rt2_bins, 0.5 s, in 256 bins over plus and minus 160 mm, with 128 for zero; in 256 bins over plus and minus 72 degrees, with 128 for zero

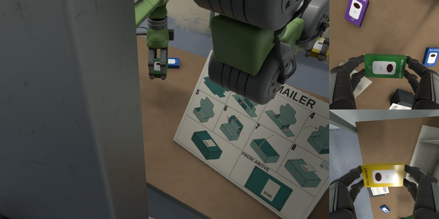R 585 -364 1046, 0 0 -100, -98 21 0, 87, tips 18 -54 147, 18 50 147, -18 50 147, -18 -53 146. L 483 98 920, 1 0 -100, 94 33 1, 87, tips 19 54 147, 18 -49 147, -18 -50 147, -18 53 147. Base. Camera -297 -247 1494, 69 28 -67, 38 -92 0

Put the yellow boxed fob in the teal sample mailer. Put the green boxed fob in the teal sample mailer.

0 125 135 153 128 128 147 109 128 128 128 128 128 128 128 128 128 128 128 128 97 148 129 128 128 98 109 128 128 128 128 128 128 128 128 128 128 128 128 128 128 128
